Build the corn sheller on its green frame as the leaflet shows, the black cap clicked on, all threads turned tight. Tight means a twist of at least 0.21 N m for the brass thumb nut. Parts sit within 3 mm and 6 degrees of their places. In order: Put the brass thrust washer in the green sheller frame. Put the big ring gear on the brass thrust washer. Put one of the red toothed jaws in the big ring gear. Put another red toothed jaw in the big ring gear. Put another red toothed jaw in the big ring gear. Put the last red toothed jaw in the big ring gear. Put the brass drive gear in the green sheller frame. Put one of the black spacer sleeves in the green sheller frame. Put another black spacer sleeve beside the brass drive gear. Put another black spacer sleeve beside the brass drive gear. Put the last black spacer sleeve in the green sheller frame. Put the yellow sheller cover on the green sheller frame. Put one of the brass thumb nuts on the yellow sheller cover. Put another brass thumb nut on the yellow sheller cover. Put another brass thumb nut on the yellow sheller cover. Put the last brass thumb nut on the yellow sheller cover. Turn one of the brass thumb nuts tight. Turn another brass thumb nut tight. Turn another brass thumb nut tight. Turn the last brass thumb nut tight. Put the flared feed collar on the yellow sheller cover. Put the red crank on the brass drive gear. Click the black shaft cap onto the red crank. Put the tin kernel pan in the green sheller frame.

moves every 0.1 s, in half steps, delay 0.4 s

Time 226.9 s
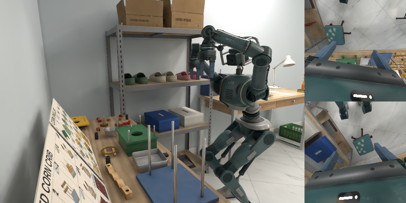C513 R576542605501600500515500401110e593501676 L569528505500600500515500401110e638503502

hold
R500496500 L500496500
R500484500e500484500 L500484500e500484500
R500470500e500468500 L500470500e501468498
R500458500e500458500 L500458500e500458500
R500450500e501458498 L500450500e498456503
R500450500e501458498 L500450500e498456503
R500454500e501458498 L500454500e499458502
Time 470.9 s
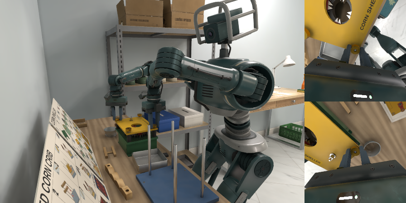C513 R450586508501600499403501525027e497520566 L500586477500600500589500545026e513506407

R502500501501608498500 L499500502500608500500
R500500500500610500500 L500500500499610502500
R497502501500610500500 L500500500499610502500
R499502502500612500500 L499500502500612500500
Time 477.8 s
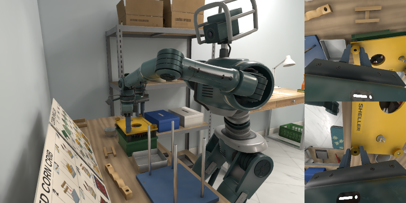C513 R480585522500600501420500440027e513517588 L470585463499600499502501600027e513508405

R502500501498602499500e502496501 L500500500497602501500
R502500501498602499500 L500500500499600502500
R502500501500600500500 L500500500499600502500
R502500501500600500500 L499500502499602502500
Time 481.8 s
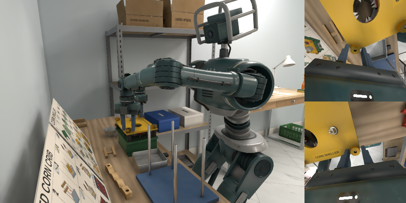C513 R480585522500600501453499588036e513516588 L471585463501600500598499483037e512515402

R500500500501390498500 L500500500501390498500e504482505
R498500499500392500500 L500500500500392500500
R500500500500392500500e500500500 L500500500500392500500
R501500503502392501500 L500500500500392500500
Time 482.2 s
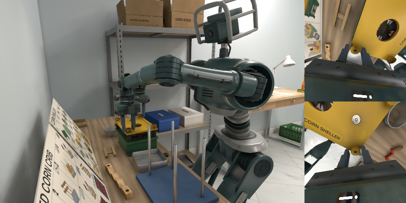C513 R480585522500600500403500526036e513516588 L470585463501600500580500560037e512512403

R500500500500392500500 L500500500500390500500
R500500500501392498500e500500500 L500500500500392500500
R500500500500392500500 L498500499500392500500
R500500500500392500500 L500500500501392498500
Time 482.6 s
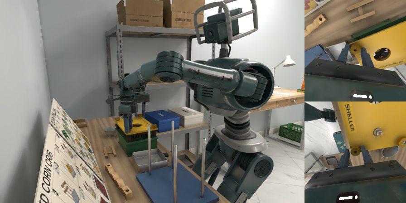C513 R480585522500600500415500447036e513517588 L471585463501600501510499599037e513509404

R500500500500392500500e500498500 L500498500501392498500
R498500499500390500500 L500500500500390500500
R500500500502392501500 L500500500500392500500
R500500500502400501500 L500500500500400500500e507476520
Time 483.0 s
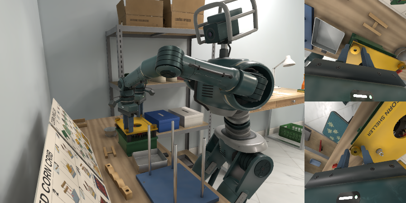C513 R480585522500600500482500402036e513518588 L470585463500600501433499575037e513505406

R500500500500438500500 L500500500500438500500
hold
R500500500500496500500 L498500499500496500500
R500500500500500500478 L498500499500500500477
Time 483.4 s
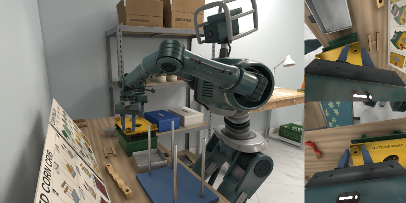C513 R480585522500600500560500420036e513518588 L470585463500600501400500502037e514500409

hold
hold
hold
R500500500500508500500 L500500500500508500500
